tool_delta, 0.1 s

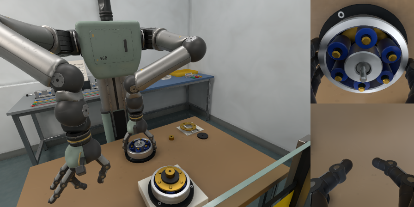R -216 379 363, 0 100 0, -91 0 -41, 29, tips 0 -24 145, 23 100 131, 0 23 146, -23 102 129. L -105 457 638, 0 100 -1, 100 0 -7, 123, tips 0 73 144, 23 -64 147, 0 -68 146, -23 -64 147. Base. Camera 494, -2 36 93, 100 6 0

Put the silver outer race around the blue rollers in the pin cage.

R500500500500500500501t500501500i500502498m500500500r500500500 L501501500500500500486t500497502i500501501m500501501r500501501 B500500500
